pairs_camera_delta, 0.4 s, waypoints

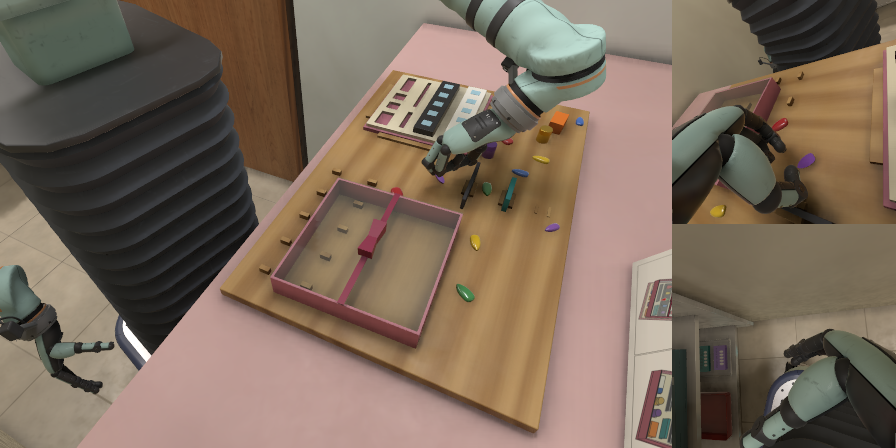R -410 250 738, 89 33 31, -42 85 33, 81, tips 13 -10 103, 18 89 104, 3 90 105. L 166 -78 627, -4 53 85, 94 -27 22, 10, tips 14 -24 90, 15 -55 91, 5 -36 62. Base. Camera 1255, -2 -67 -74

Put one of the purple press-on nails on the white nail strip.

R: position x=+0 y=+0 z=+0 thumb thumb_x=+0 thumb_y=+0 thumb_z=+0 index index_x=+0 index_y=+0 index_z=+0 middle middle_x=+0 middle_y=+0 middle_z=+0 | L: position x=-8 y=+8 z=+26 rotation rx=+0.2 ry=+2.9 rz=+3.5 grip=+1 thumb thumb_x=+0 thumb_y=+0 thumb_z=-1 index index_x=+0 index_y=-1 index_z=+0 middle middle_x=-1 middle_y=+0 middle_z=+0 | base forward=+0 left=+0 turn_left=+0.0
